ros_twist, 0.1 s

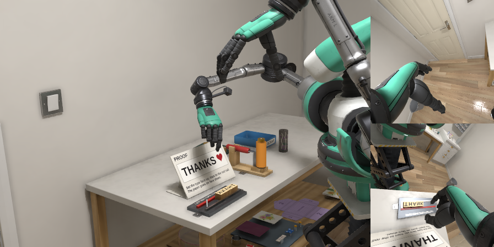R 445 -197 184, 0 0 -100, -32 95 0, 20, tips 15 22 124, 15 71 126, 6 44 74, -10 40 66, -22 39 60. L 379 356 510, 1 0 -100, -100 0 -1, 96, tips 15 12 123, 21 -106 124, 4 -106 125, -13 -107 122, -28 -104 102. Base. Camera 479 1275 652, 4 -97 -25, -100 -3 -4

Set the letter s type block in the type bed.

right_twist: {linear: {x: 0.027, y: -0.193, z: 0.062}, angular: {x: 0.03, y: -0.06, z: -1.72}}
right_gripper: {position: 0.020}
right_thumb: {thumb_x: 0.000, thumb_y: 0.000, thumb_z: 0.000}
right_index: {index_x: 0.000, index_y: 0.000, index_z: 0.000}
right_middle: {middle_x: 0.000, middle_y: 0.000, middle_z: 0.000}
right_ring: {ring_x: 0.000, ring_y: 0.000, ring_z: 0.000}
right_little: {little_x: 0.000, little_y: 0.000, little_z: 0.000}
left_twist: {linear: {x: 0.000, y: 0.000, z: 0.000}, angular: {x: 0.00, y: 0.00, z: 0.00}}
left_gripper: {position: 0.096}
left_thumb: {thumb_x: 0.000, thumb_y: 0.000, thumb_z: 0.000}
left_index: {index_x: 0.000, index_y: 0.000, index_z: 0.000}
left_middle: {middle_x: 0.000, middle_y: 0.000, middle_z: 0.000}
left_ring: {ring_x: 0.000, ring_y: 0.000, ring_z: 0.000}
left_little: {little_x: 0.000, little_y: 0.000, little_z: 0.000}
cmd_vel: {linear: {x: 0.000, y: 0.000}, angular: {z: 0.00}}
